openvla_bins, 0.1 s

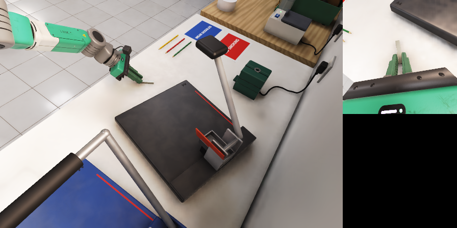R -130 -143 925, 64 45 62, 3 79 -61, 12. Camera 676, 12 -61 -79

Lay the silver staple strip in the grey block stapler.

131 123 117 127 130 131 18
